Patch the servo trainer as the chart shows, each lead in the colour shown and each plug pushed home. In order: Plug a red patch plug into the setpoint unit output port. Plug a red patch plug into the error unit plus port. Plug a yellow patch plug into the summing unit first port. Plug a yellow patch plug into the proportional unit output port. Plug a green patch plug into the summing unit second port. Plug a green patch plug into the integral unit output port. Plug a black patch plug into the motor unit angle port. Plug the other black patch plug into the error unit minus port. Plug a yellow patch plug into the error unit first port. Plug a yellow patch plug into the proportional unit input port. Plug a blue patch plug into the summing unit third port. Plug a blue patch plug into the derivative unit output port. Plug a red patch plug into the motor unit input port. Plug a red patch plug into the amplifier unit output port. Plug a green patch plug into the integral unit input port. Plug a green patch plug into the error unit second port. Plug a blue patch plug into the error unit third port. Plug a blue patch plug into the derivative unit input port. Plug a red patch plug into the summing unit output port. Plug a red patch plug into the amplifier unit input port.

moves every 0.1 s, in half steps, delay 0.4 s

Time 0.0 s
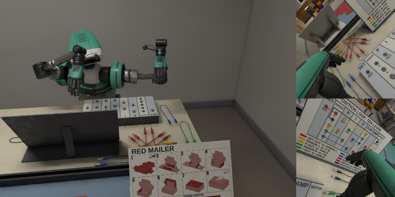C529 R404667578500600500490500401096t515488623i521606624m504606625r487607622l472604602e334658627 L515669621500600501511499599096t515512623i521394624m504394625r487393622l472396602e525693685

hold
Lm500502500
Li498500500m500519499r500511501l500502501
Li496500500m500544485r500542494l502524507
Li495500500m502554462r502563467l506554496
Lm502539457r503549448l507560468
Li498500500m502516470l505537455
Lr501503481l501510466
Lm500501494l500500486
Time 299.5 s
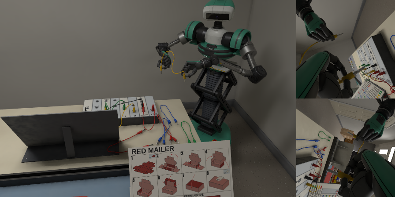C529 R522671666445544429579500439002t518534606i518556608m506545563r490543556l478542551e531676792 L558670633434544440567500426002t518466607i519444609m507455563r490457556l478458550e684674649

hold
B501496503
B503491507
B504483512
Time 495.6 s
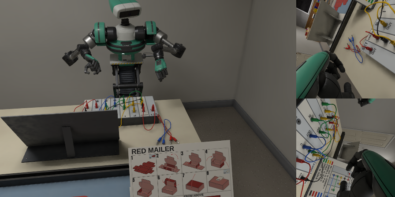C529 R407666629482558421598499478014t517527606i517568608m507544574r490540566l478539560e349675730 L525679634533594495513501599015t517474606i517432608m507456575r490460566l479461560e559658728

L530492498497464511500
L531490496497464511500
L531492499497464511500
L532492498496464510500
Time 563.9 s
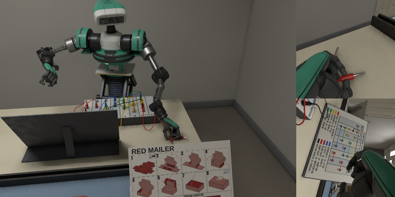C529 R351666586463559429589500454018t517524606i517570608m506543574r490540566l478539560e312658702 L535734547493587451400494503001t517466606i518443608m507457570r490460563l479461556e522680656

hold
hold
Lm500499498r500499498l500499498
L499500499
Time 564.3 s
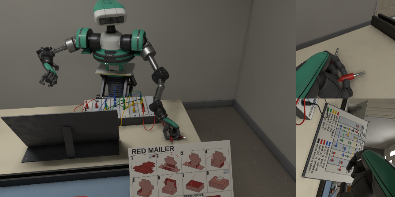C529 R351666586462559429589500453018t517524606i517570608m506543574r490540566l478539560e312658702 L535734547493587451400494503001t518466606i519443608m507457567r490460560l479460554e522680656

L499496499
L500484500501502499500i503518488m500499499r500499498
L501468501504506493500t502486492i503515491l500499499
L500450503507514490500t501490495i502510494m500499499e524482501
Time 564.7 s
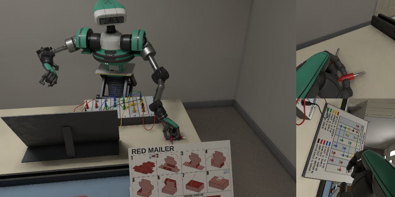C529 R351666586462559429589500453018t517524606i517570608m506543574r490540566l478539560e312658702 L535734547493587450400493502001t518466606i519443608m507456564r490458558l478459552e522680656

L497436503512524490500t501491496i502509495
L500426506517530491500t501490495i502510494
L500422506521532492500t501491496i500510495
L499420507522532494500t501490495i501510494l500500501
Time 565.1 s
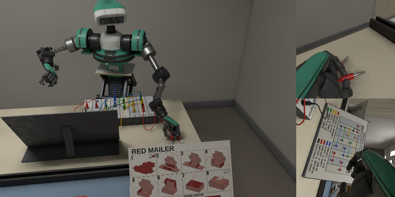C529 R351666586462559429589500453018t517524606i517570608m506543574r490540566l478539560e312658702 L534730547494588453400496506002t518466607i518443608m507455562r490457556l478458550e523679656

L497420509521532495500t501491496i501509495
L497420511520532494500t501490495i502510494
L497420511520532491500m500500501
L499420513518532490500t501491495i500509494e517460491
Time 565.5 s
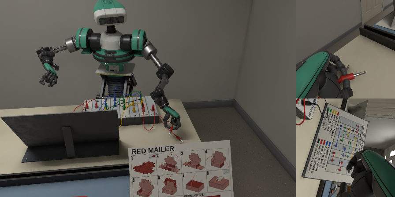C529 R351666586462559429589500453018t517524606i517570608m506543574r490540566l478539560e312658702 L534715549491594466404501527002t518466607i519443609m507454562r490457555l478458550e530674657

L496420513518532490500
L498420514518532487500t501490494i499510494
L496422513518532487500t501491495i501509495
L497422511517532485500
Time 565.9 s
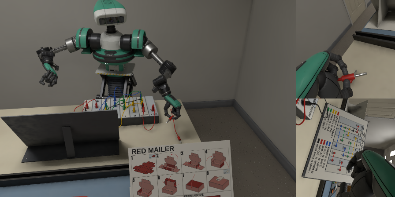C529 R351666586462559429589500453018t517524606i517570608m506543574r490540566l478539560e312658702 L534698552491598482412500548002t518466607i522443609m507454562r490457555l478458551e534667656

L497420511515532487500
L497420511514532485500
L497422509514532483500
L497424506512532481500
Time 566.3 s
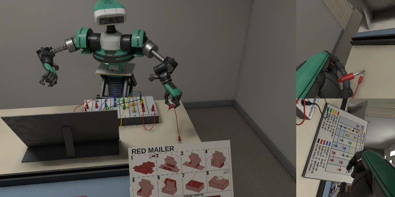C529 R351666586462559429589500453018t517524606i517570608m506543574r490540566l478539560e312658702 L533679556499600498428500570002t518466607i519443608m506454563r490457555l478458551e536658653

L499426504511532483500
L499436504509532481500
L499450501508532480500
L500462500508532480500
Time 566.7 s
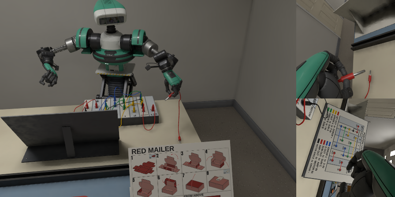C529 R351666586462559429589500453018t517524606i517570608m506543574r490540566l478539560e312658702 L533665558510599506444500583002t518466607i519444608m506454563r490457555l478458551e536652651

L500466500506532479500
L500466500505532480500
L497466500502532480500
R511496503500498500500 L499468501501532479500e513484507
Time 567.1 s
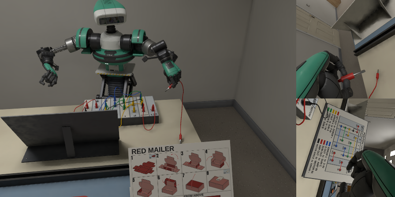C529 R351666586462559429589500453018t517524606i517570608m506543574r490540566l478539560e312658702 L534652558525596509465500594002t518466607i519444608m506454563r490457555l478458551e534646648

R531492502500492500500 L500468500501532479500
R558488503497486500500 L500466500501532479500
R582484503496480499500 L500466500498532479500
R598482504496476499500 L500466500497532480500
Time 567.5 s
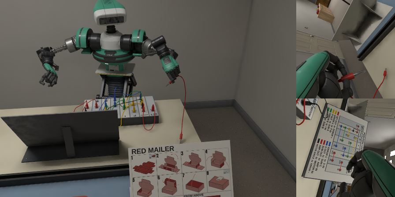C529 R351666586463559429589500454018t517524606i517570608m506543574r490540566l478539560e312658702 L534645558542591504489500599002t518466607i519444608m506454563r490457555l478458551e535643649

R601478504497474500500 L501466501497532480500t499491496
R601480504497474500500 L500466503495530479500
R602482503496472499500 L496464502494530480500
R602484503496472499500 L487454505494528483500
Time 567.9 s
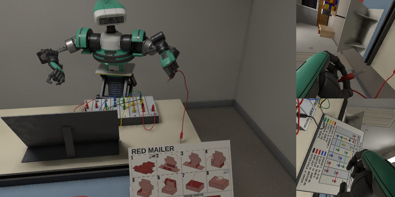C529 R365664586471558424593499464018t517524606i517570608m506543574r490540566l478539560e314660698 L534638557555583493512500599002t518466607i519444609m506454563r490457555l478458551e538640650

R600484501496470499500 L469438509494524486500
R576486501496476499500 L465442511495516490500
R537492502 L480468506
hold
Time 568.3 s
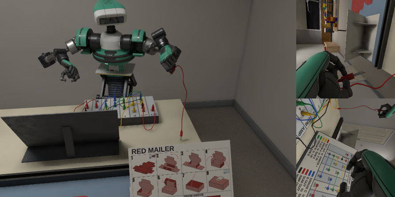C529 R387660587487556418599498483018t517524606i517570608m506543574r490540566l478539560e320663689 L534630557564574477534500594002t517466607i519443609m506454563r490457555l478458551e541640653

hold
hold
hold
hold
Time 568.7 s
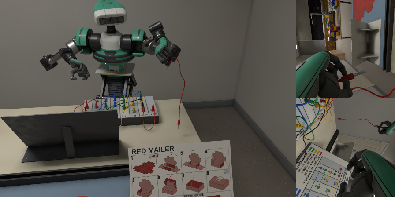C529 R401658587498554416600497496018t517524606i517570608m506543574r490540566l478539560e325665681 L529621558565569469543500590002t517466607i519443609m506454563r490457555l478458551e540637652

R499500499
R499500499
hold
hold
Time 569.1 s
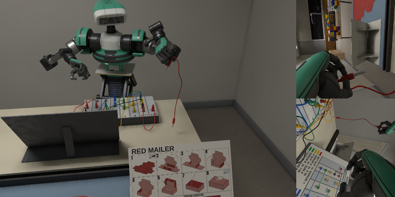C529 R401658587498554416600497496018t517524606i517570608m506543574r490540566l478539560e325665681 L529621558565569469543500590002t517466607i519443609m506454563r490457555l478458551e539637652

hold
hold
hold
R541494500497486500500 L473462508498506496500
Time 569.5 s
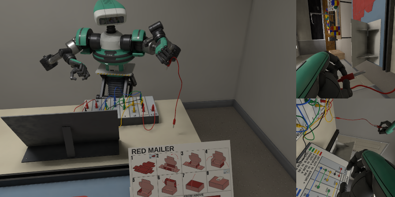C529 R400658587498554416600497496018t517524606i517570608m506543574r490540566l478539560e325665681 L529621558565569469543500590002t517466607i519443609m506454563r490457555l478458551e539637652

R582488498496472499500 L448426517496512493500
R599486497496466499500 L433412522494516492500t500490495i502511494
R598490496494466500500 L430416522494516489500t500491495i502510494
R595492496493464499500 L427418522494518489500
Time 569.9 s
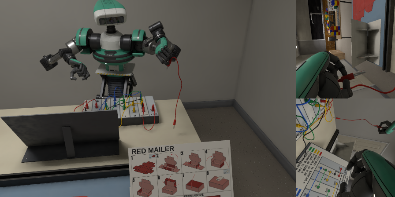C529 R401658587499554416600497497018t517524606i517570608m506543574r490540566l478539560e325665681 L529621558565569469543500590002t517466607i519443609m506454563r490457555l478458551e539637652

R590494495494464497500 L424422522493518490500i500509494e466458484
R583496493494464497500 L421428525493520490500e468458487
R579496492493462499500 L417432526493520490500
R573504489494462500500 L413444528491520489500t500490495i501510494
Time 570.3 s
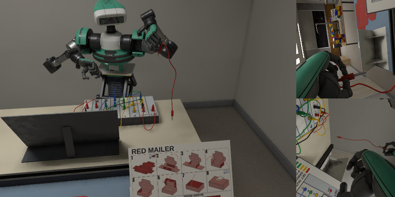C529 R423655586520551416598498521018t517524606i517570608m506543574r490540566l478539560e335666671 L515602562566563459553500585002t517466607i521443609m506454563r490457555l478458551e533630648

R566500485493464499500 L409446527490522490500t500491496
R560506486496464499500 L407462528490522490500
R552508486496466499500 L410470528490522490500
R542506487496472499500 L426480523490518490500
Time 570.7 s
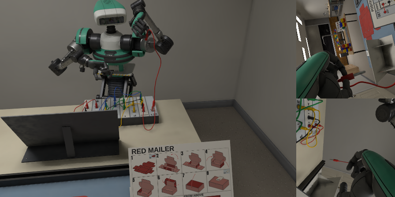C529 R441655585542548423588498547018t517524606i517570608m506543574r490540566l478539560e347667662 L497587566563556446565500576002t517466607i519443609m506454563r490457555l478458551e526622644

R528506491496480499500 L447490516493514493500
R515504495497488500500 L472496509
hold
hold
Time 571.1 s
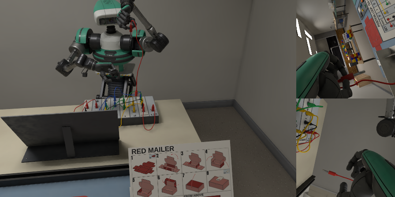C529 R454656582561545435573499568018t517524606i517570608m506543574r490540566l478539560e361665656 L478579571557547433576500565002t517466607i518443609m507454563r490457555l478458551e518617642

hold
hold
L500500500
hold
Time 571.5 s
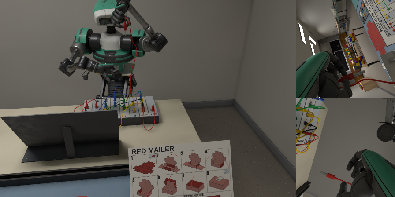C529 R458657581566544439568500574018t517524606i517570608m506543574r490540566l478539560e367663654 L473578572555544429579500561002t517466607i518443609m507454563r490457555l478458551e516617641

hold
hold
hold
hold
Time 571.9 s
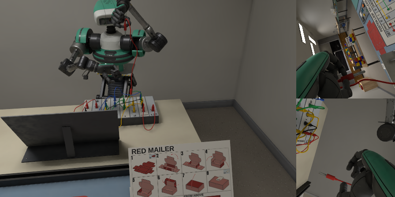C529 R458657581566544439568500573018t517524606i517570608m506543574r490540566l478539560e367663654 L473578572555544429579500561002t517466607i518443609m507454563r490457555l478458551e516617641

hold
hold
hold
hold
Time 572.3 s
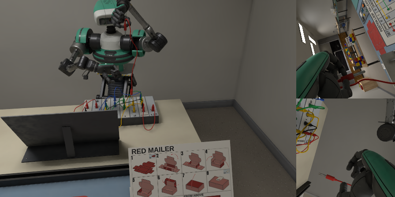C529 R457657581566544439568500573018t517524606i517570608m506543574r490540566l478539560e366663654 L473578572555544429579500561002t517466607i518443609m507454563r490457555l478458551e516617641

hold
hold
hold
hold
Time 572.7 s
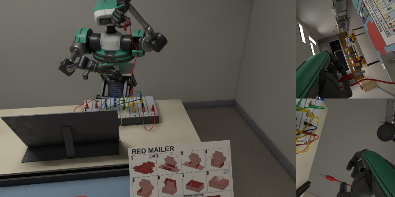C529 R457657581566544439568500573018t517524606i517570608m506543574r490540566l478539560e366663654 L473578572555544429579500561002t517466607i518443609m507454563r490457555l478458551e516617641

hold
hold
hold
R507500498500508500500t500497500i500503499
